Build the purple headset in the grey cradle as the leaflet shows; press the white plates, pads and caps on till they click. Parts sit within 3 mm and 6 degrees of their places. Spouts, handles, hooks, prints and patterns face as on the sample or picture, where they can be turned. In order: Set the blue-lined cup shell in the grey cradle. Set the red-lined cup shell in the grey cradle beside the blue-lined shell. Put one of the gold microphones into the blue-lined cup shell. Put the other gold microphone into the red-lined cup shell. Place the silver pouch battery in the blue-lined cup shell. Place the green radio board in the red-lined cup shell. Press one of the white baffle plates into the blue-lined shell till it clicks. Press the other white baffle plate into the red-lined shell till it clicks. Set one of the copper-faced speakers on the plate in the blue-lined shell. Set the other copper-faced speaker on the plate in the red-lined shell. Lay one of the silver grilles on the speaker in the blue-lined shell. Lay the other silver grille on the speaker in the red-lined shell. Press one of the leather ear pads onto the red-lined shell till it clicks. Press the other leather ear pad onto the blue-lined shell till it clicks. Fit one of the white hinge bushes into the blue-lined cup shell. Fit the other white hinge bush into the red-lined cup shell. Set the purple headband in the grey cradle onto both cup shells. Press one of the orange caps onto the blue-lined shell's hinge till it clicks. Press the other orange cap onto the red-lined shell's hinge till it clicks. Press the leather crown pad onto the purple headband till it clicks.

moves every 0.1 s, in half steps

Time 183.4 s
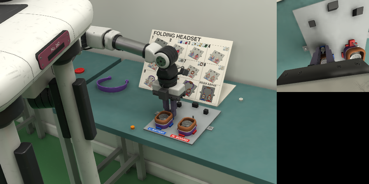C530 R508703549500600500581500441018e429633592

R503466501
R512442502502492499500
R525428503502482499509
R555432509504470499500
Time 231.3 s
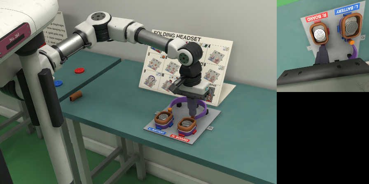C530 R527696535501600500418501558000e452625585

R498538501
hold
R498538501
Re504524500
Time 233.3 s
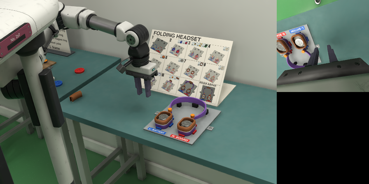C530 R483686561501600500421501562029e408617607

R403502560
R403500560501504502500
R400500558
R400500558501504502500
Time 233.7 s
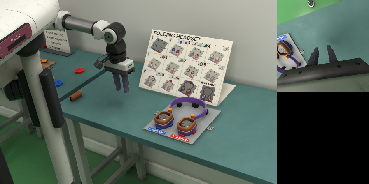C530 R465686572501600500423500564029e382617608

R402500558
R402502558498504501500
R403502560e378520462
R401500560501502502500e386520455
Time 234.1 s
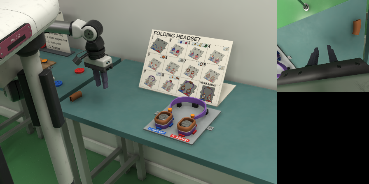C530 R442686586501600500424501565029e356619602

R402500558501504502500
R402506558
R404512557500502500500
R412526554500502500500
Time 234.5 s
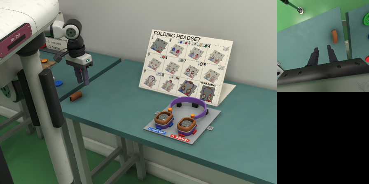C530 R424687596501600500426501567029e334623590

R422538548501504502500
R446546532
R470546516
R490532506
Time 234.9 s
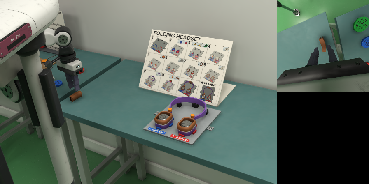C530 R412696604500600500427500568029e325628583

R497518503
hold
hold
hold
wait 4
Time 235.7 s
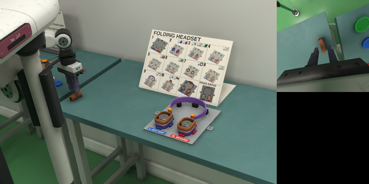C530 R412698604500600500427500568029e325629583

R500512500
R500524500
R502530499
R502528499499498498495
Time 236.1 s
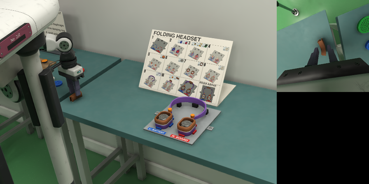C530 R412702604500600500427500568029e325631583

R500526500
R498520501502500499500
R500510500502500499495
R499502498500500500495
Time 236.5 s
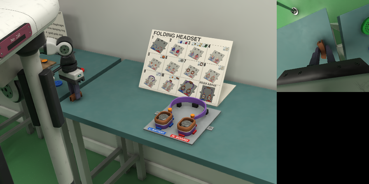C530 R412706604501600500426500568021e325633583

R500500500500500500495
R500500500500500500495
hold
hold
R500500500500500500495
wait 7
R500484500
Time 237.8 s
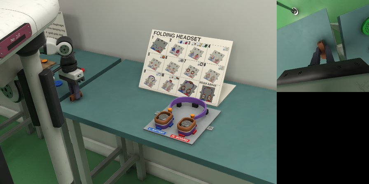C530 R412706604501600500426500568017e325633583

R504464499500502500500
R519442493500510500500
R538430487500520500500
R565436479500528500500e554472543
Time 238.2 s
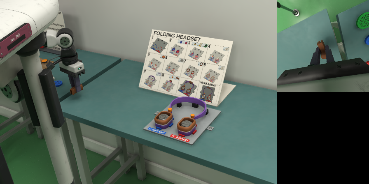C530 R415697603501600500430500571018e327628585

R587452470498534501500e574484561
R600472465498536501500
R606486463500536500500
R608496464500536500500
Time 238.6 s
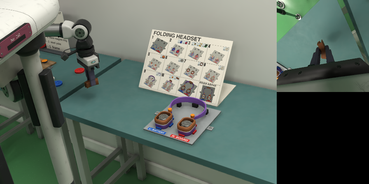C530 R436688596500600500451500587017e345625598

R610500463500538500500
R609500461499538498500
R608500462501536497500
R608500462499536498500
